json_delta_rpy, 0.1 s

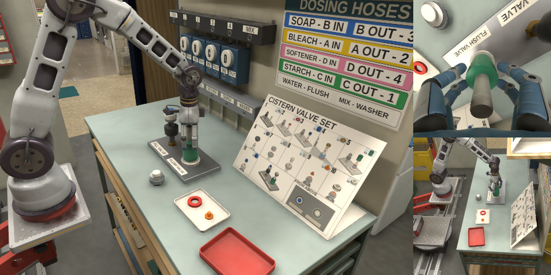R 777 -55 107, 0 0 -100, 54 84 -1, 55, tips 18 -35 146, 18 35 146, -18 35 146, -18 -35 147. Camera 350 -830 621, 47 73 -49, 84 -54 0

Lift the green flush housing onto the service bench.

{"arm": {"position": {"x": 0.1, "y": 0.2, "z": 0.3}, "rotation": {"roll": 0.0, "pitch": 0.0, "yaw": -12.2}, "grip": 0.37, "thumb": {"thumb_x": 0.0, "thumb_y": 1.5, "thumb_z": 0.0}, "index": {"index_x": 0.0, "index_y": -2.0, "index_z": 0.0}, "middle": {"middle_x": 0.0, "middle_y": -2.0, "middle_z": 0.0}, "ring": {"ring_x": 0.0, "ring_y": 1.5, "ring_z": 0.0}}}
